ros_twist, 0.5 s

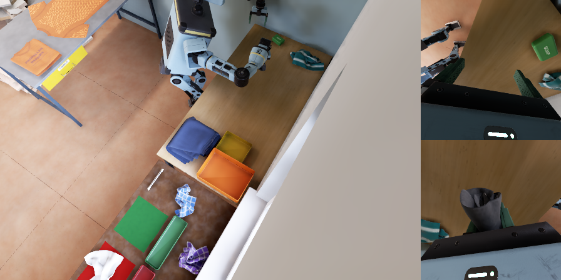R 500 -253 171, 0 1 -100, -100 9 0, 32. L 574 150 180, -9 -23 -97, 93 -38 0, 110. Base. Camera -27 -1451 1725, 4 39 -92, 99 -16 -3

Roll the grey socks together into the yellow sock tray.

right_twist: {linear: {x: 0.000, y: 0.000, z: 0.000}, angular: {x: 0.00, y: 0.00, z: 0.00}}
right_gripper: {position: 0.032}
left_twist: {linear: {x: 0.000, y: 0.000, z: 0.000}, angular: {x: 0.00, y: 0.00, z: 0.00}}
left_gripper: {position: 0.110}
cmd_vel: {linear: {x: -0.017, y: -0.070}, angular: {z: -0.235}}
